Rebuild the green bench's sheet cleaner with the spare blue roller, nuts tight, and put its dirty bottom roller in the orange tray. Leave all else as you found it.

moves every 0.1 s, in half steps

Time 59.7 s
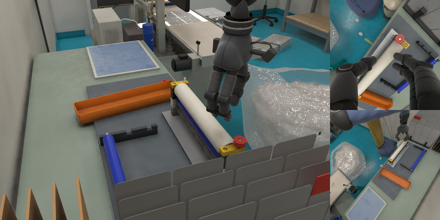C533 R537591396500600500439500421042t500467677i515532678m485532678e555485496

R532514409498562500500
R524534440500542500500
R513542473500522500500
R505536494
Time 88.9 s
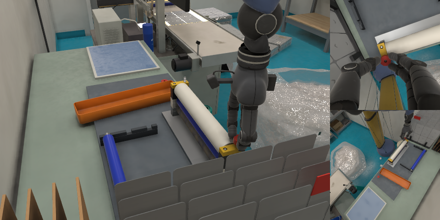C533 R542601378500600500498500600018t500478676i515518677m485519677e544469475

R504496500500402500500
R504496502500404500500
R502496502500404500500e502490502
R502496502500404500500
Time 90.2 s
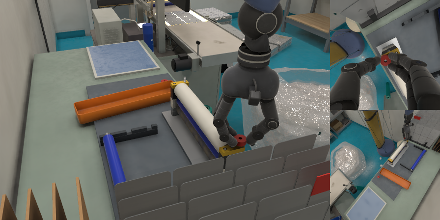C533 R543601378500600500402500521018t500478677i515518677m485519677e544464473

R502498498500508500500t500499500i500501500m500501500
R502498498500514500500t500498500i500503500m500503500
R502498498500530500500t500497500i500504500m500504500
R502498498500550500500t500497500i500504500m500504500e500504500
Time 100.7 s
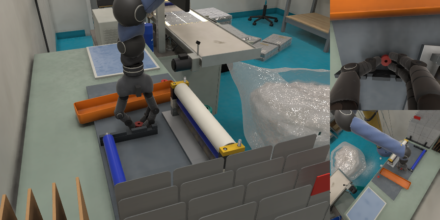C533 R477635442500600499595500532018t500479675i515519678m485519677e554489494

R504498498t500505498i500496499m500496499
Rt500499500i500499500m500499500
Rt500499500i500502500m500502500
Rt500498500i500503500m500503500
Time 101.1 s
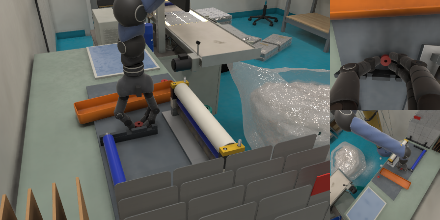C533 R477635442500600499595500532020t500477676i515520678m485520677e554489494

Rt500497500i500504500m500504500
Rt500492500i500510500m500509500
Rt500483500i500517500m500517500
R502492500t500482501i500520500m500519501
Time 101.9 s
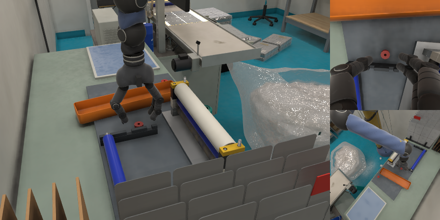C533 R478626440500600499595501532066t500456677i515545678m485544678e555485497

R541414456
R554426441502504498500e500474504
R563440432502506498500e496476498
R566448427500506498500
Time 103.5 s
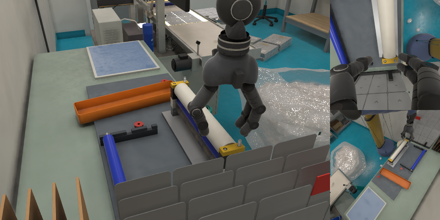C533 R534596379499600501599501515067t500455677i515544678m485544678e546474480

R541538458498504500500e484522462
R520546480498502500500e492528481
R508536497
R504522500
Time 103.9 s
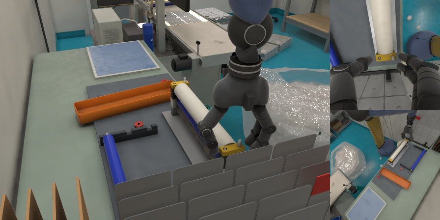C533 R538605375500600500599500514067t500455677i515544678m485544678e544478474

hold
R504500498
hold
hold
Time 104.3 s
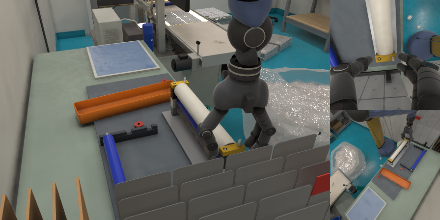C533 R538605375500600500599500514067t500455677i515544678m485544678e544479474

R502500498t500504500i500496500m500496500
R502504498500502500500t500511500i500488500m500488500
R504500498t500504500i500497500m500497500
R504494498t500502500i500498500m500498500
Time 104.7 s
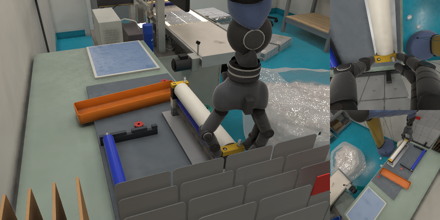C533 R538606375500600500599500513053t500462677i515538678m485537678e543479473

Rt500502500i500499500m500499500
Rt500507498i500494499m500495499
Rt500511497i500491498m500491498
Rt500512497i500490498m500491498
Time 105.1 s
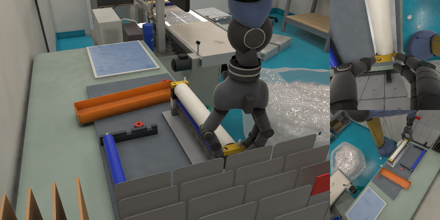C533 R538606375500600500599500513048t500465676i515538678m485534677e543479474

Ri500489498
Rt500510498i500487498m500496500
Rt500510498m500497500
R504492500
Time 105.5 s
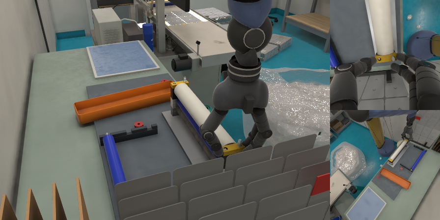C533 R538606375500600500599500513044t500466676i515538678m485526676e543479474

R504472500
R504450500
R502436502
R495434512
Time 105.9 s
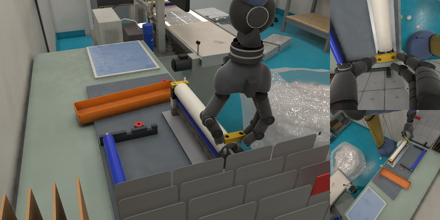C533 R538597375499600499599501513043t500466676i515538679m485526676e545475476

R474456537e518476536
R451482565
R439508582t500508498m500501500
R436520588i500487497
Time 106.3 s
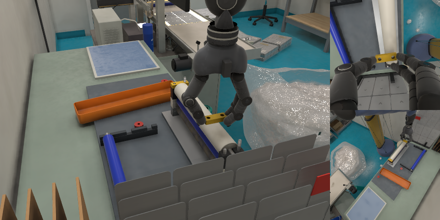C533 R527594390500600500599500513043t500466676i515538679m485526676e550473487

R434524588
R434524588e529512547
R439524586e528510543
R439524586e526512541
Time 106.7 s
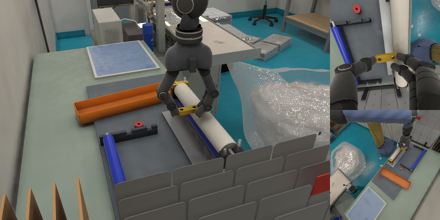C533 R512600409501600500599500513043t500466676i515538679m485527676e556476498

R436524588e523514533
R434524588t500510498i500485497m500498500e519510528
R436526590e518514524
R436524588e514512520
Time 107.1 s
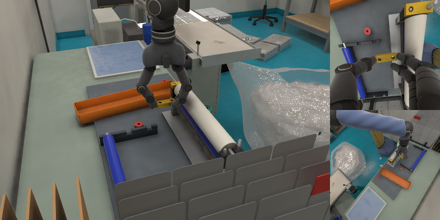C533 R498606428501600500599499513043t500467676i515538679m485525676e561478504

R436526588i500487497e509512511
R437526586t500508498i500488497m500502500
R439534584t500506499i500489498m500503501
R441544580t500505499i500490498m500503501
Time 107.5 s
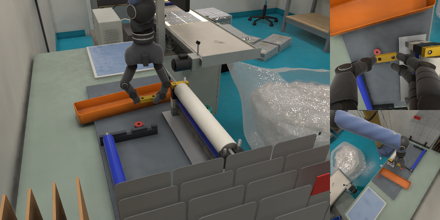C533 R486612444501600499599499513043t500466676i515538678m485526676e562480507

R448560573t500506499i500488498
R458572558
R476576534e479530470
R493570511
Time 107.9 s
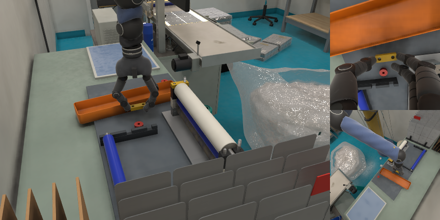C533 R476629457501600500599499513045t500466677i515538678m485528677e559486502

R502548498
R506526497i500490498
R504508498
R504500498t500506499m500501500
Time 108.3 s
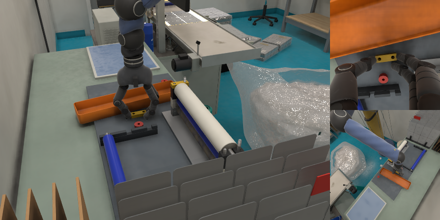C533 R476635457500600500599500513045t500466677i515538678m485528677e558489500

hold
Ri500489498
Rt500505499i500492499
R502498498t500502500i500497500
Rt500499500i500501500
Rt500498500i500502500m500502500
Rt500497500i500504500m500504500
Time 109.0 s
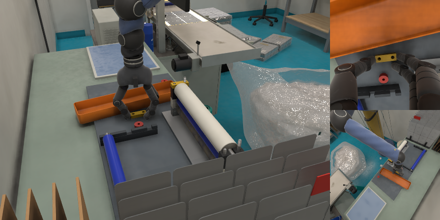C533 R476635457500600500599500513047t500464677i515539678m485529677e558489500

Rt500496500i500505500m500505500
Rt500490500i500511500m500512501
Ri500512500m500511501
R504494500t500495500i500511500m500509501
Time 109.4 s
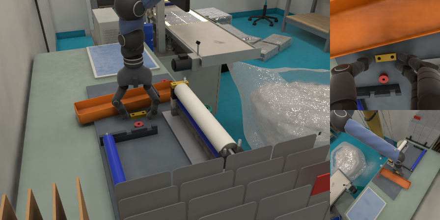C533 R476635457500600500599500513061t500457677i515544678m485538678e558489500

R504474500i500508500m500504500
R504448500i500501500
R508418501i500494500m500501500
R514398499500496500500i500492500
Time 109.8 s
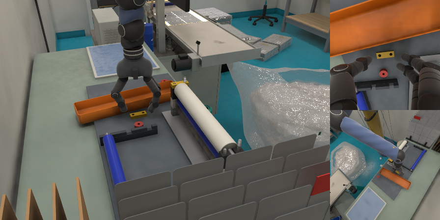C533 R476628457499600500599501513071t500454677i515552678m485543678e560485504

R524388501500492498500e521460528
R536390502500490498500
R554402504500484498500
R574416506502478498500
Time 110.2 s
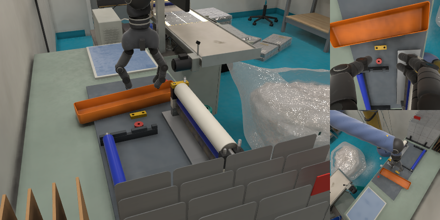C533 R484604458499600500598501521068t500454677i515545678m485544678e569478515

R590436505502472498500
R600456504500470498500
R600486504500470498500
R588514505500472496500
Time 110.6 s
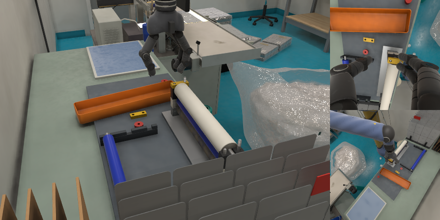C533 R503595459498600500591501541068t500454677i515545678m485544678e582479528

R556540502500482496500e516506516
R526552499500492498500
R508542499
R506526501
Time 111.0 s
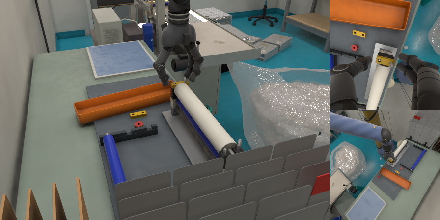C533 R510604460500600501587500549068t500454677i515545678m485544678e583480529

R504508500498500500500
R506498501
hold
hold
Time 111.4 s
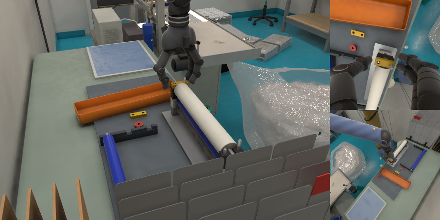C533 R511606460500600500587500549068t500454677i515545678m485544678e583480529

R502496496t500505500i500496500m500496500
Rt500512500i500488500m500489500
R504498496t500504499i500498500m500497500
Rt500503499i500498500m500498500
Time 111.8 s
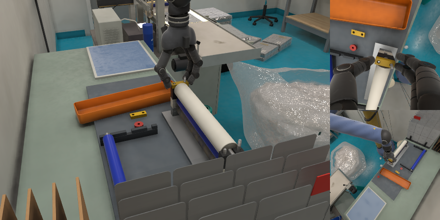C533 R511606459500600500587500549053t500462677i515538678m485537678e583480529

Rt500502500i500499500m500499500
Rt500507499i500494499m500495499
Rt500511498i500491499m500491499
Rt500513497i500491498m500490498
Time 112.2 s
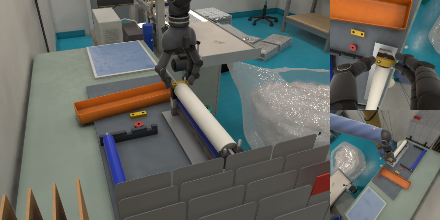C533 R511606459500600500587500549049t500464676i515534678m485537678e583480529

Rt500511497m500490498
Rt500512497i500495499m500488497
Rm500487498
R504492500
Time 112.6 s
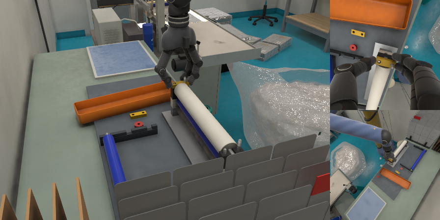C533 R510606459500600500587500549044t500465676i515527676m485537678e583480529

R504476500
R506458501
R506452503
R505458509
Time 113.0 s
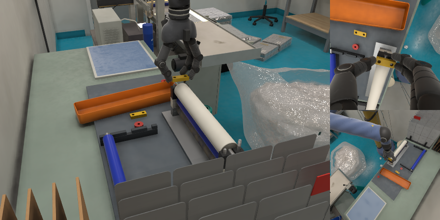C533 R511600460500600500587501549044t500465676i515526676m485537679e585480531

R505480529
R503504549t500510498i500501500m500488497
R500536554t500509498m500489497
R499560548t500508498
